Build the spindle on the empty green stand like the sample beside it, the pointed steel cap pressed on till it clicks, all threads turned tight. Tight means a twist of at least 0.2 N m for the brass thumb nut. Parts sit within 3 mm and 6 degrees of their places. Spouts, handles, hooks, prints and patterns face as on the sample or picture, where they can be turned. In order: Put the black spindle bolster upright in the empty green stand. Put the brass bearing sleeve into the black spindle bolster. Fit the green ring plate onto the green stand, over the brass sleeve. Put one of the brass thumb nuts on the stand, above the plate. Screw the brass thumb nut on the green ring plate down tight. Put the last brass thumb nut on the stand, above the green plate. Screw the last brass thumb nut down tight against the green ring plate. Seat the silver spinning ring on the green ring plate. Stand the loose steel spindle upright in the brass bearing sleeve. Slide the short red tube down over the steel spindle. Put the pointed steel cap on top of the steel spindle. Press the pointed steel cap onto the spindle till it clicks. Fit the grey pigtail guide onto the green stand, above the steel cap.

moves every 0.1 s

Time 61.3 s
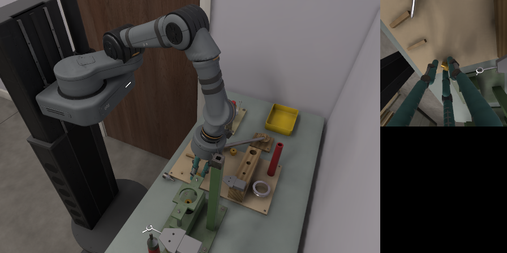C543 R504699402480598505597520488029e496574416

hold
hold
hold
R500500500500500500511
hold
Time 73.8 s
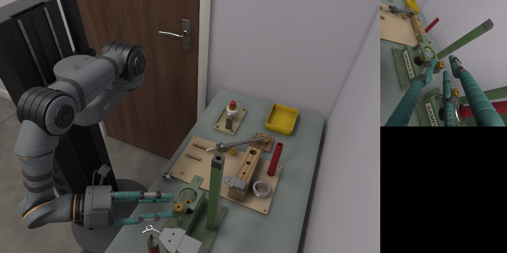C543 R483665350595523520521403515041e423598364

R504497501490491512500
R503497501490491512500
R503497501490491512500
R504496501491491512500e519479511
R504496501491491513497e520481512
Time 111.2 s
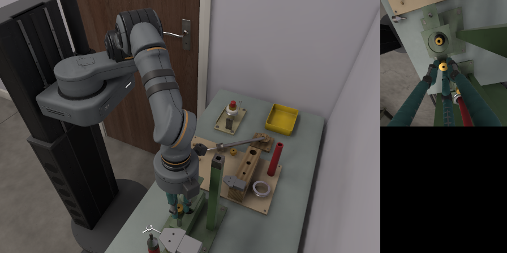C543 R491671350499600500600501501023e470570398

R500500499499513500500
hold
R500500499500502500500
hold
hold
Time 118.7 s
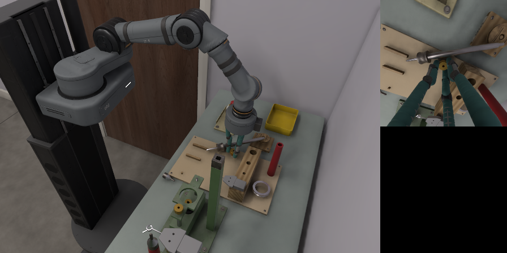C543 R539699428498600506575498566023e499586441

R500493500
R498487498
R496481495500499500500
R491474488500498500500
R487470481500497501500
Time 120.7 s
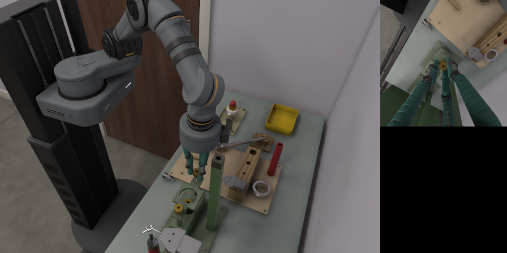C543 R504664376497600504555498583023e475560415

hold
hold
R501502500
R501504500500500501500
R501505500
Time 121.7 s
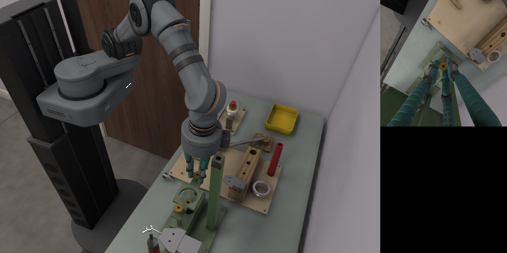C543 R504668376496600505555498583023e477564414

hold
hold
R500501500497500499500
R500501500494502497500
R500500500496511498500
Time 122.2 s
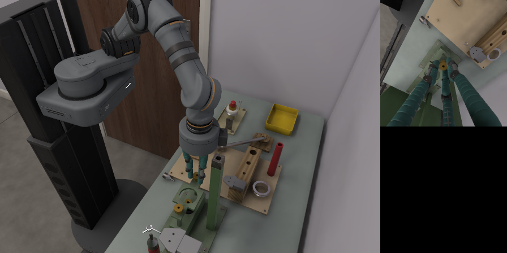C543 R504669376499600500558500581023e475563416

R500500499499523500500
R500500499500538500500
R500500499499549500500
R500500500499553500500e499505502
R500500500499554500500
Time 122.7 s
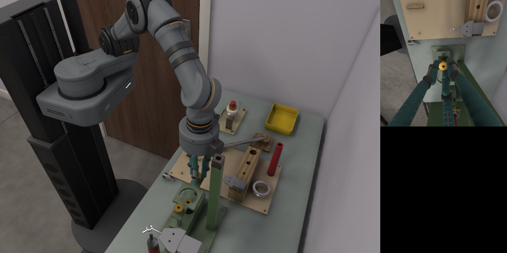C543 R504669376499600500599501513023e474564417

R500500500499554500500
R500500500499554500500
R500500500499554500500
R500500500499554500500e499504502
R500500500498554500500
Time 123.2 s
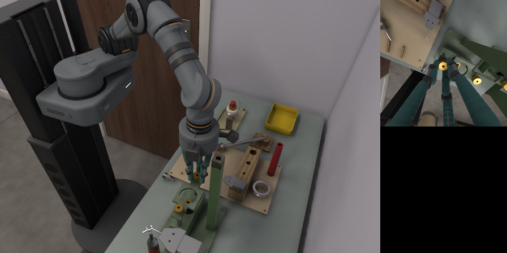C543 R504669376499600500562501422023e474565418

R500500500498551500500
R500500500499539500500
R500500500500525499510
R500500500500510500508
R501500501500496500500
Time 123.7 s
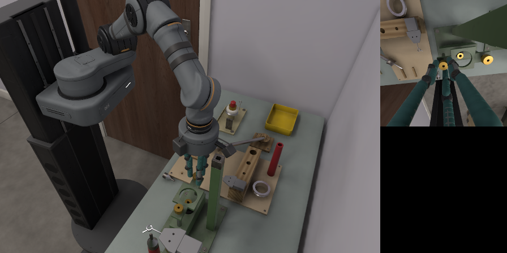C543 R504669376499600500517500402030e474565418

R501501500500476500500
R500500500500458500500e499501501
R499500500500449500500
R499500500500448500500
R500500500500448500500
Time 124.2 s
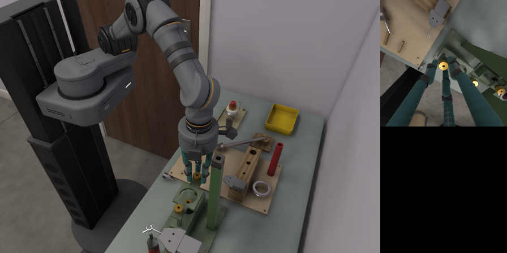C543 R503669376500600500584500446031e474565418

R501500500500448501500
R500500500500448501500
R500500500501449500500
R500500500501449500500e500501498
R500500499500448500500
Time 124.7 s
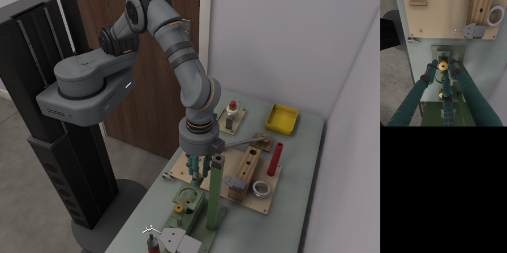C543 R504669376499600500592501540031e474564417

R500500500500448500500
R500500500500448501500
R500500500500448501500
R500500500500449501500
R500500500500449500500e500501499
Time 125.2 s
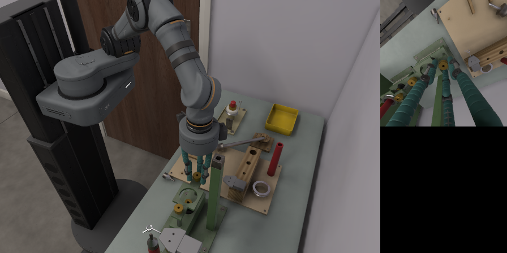C543 R504669376499600499518501598031e475562417

R500500500501448500500
R500500500501448501500
R500500500500448501500
R500500500500448500500
R500500500500451500500
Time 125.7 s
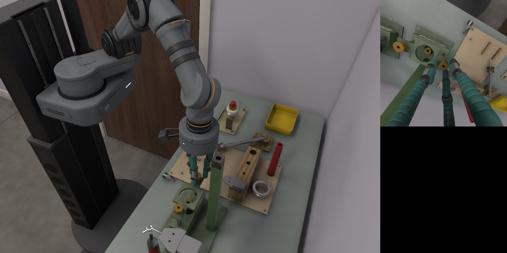C543 R504669376499600500428500569031e475561416

R500500500500463500500
R500500500500477500483
R500500500
R500500500500504500500
R501500500500525500500
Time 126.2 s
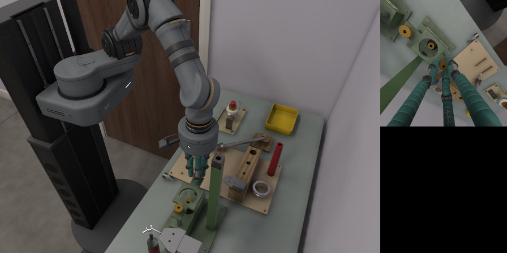C543 R503669376499600500415500552024e476560415

R501500500500543500500
R501500500500550500500
R501500500500552499500
R501500500500553499500
R501500500500553499500
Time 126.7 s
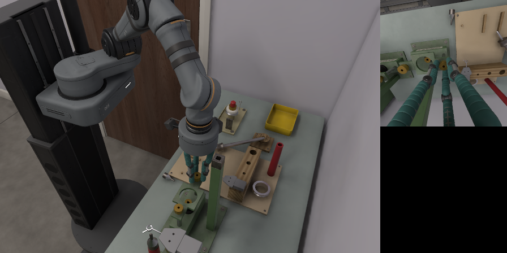C543 R503669376499600500493500600023e476560416

R501500500499552499500
R501500500499552499500
R501500500500552499500
R501500500500551499500
R501500500499551499500
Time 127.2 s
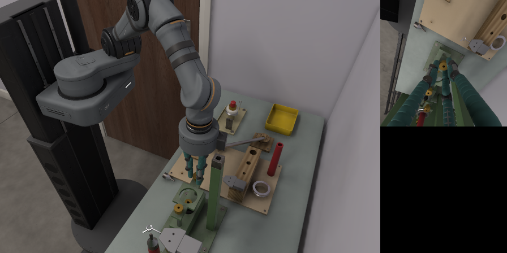C543 R503669376499600500579501561023e475561416

R501500499499552499500
R501500499499552499500e494512506
R501500499499552499500
R501500499499552499500
R501500499499552499500
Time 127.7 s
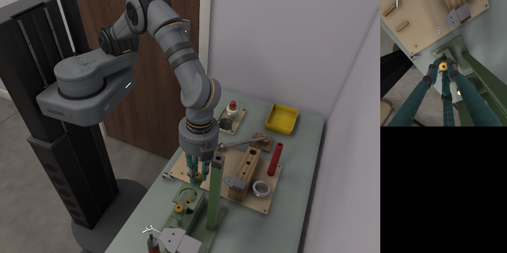C543 R504669376499600500595501467023e474564417

R501500499499551500500
R500500499499552500500e498503503
R500500499499552499500
R500500499499549499500
R500500499499538500500
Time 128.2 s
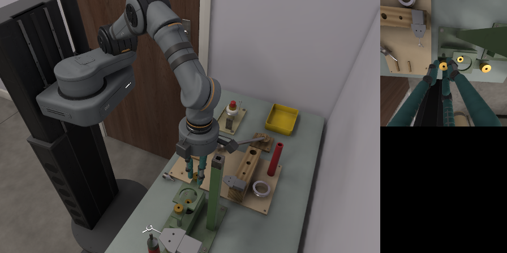C543 R504669376499600500530500404023e474566418

R500500500500524500500
R500500500500511500500
R500500500499503500500
hold
hold
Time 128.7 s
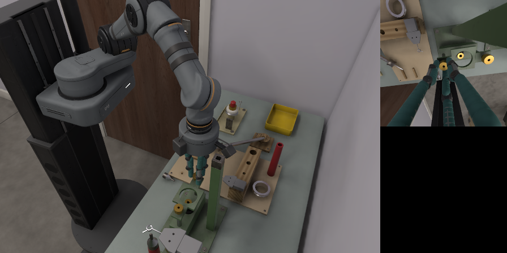C543 R504669376499600500515500401023e474566418

R500500500500498500510
R500500500500492500508
R500500500500475500500e499501501
R500500500500458500500
R500500500500450500500
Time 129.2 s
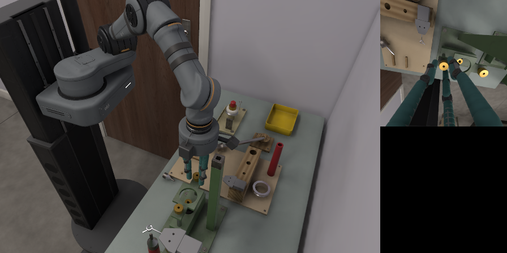C543 R504669376499600500557500418031e474566418

R500500499500448500500
R500500500500448501500
R500500500500449501500e501501500
R500500501500448500500
R500500500500448500500
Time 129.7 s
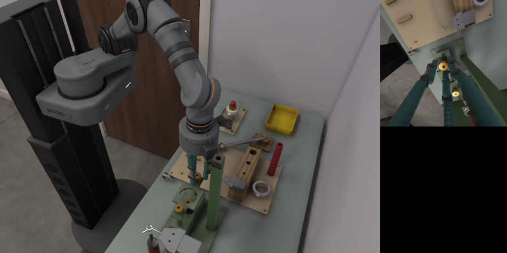C543 R504669376499600499600501502031e474564418

R500500499501449501500
R500500500501449501500
R500500500500448500500
R500500500500448500500
R500500500501449501500e501500499
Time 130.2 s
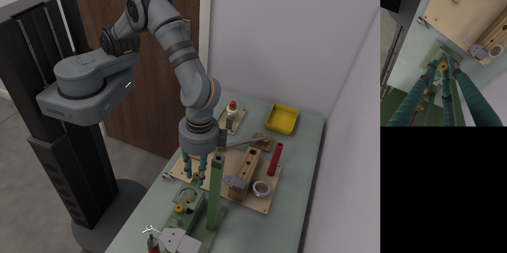C543 R504669376499600499554501584031e475562417

R500500500501448501500
R500500500500448500500
R500500500500449500500
R500500500500448500500
R500500500500448501500e500499500
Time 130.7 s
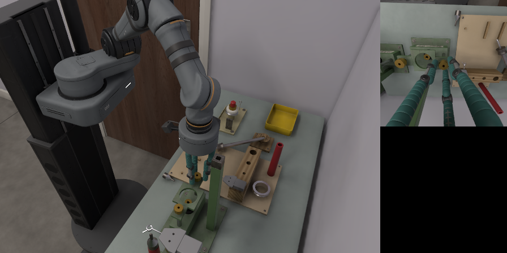C543 R504669376500600499459500591031e475561416

R500500500500448501500
R500500500501451501500
R500500500501463500500
R500500500500477500483
hold
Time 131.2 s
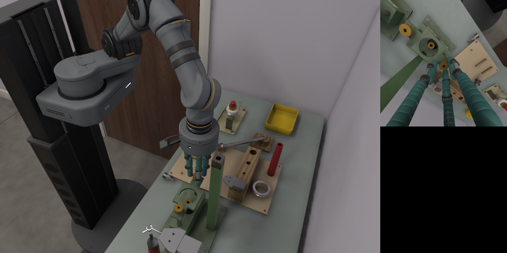C543 R504669376499600500411499545030e476560416

R500500500500504500500
R500500500500525500500
R500500500500543500500
R500500500500550499500
R500500500500552499500
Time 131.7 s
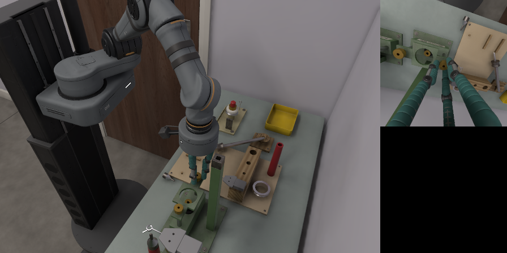C543 R503669376499600500455500589023e476560416

R501500500500552500500
R501500500500552500500
R501500500500552499500
R501500500499552499500e495507505
R501500500499551499500
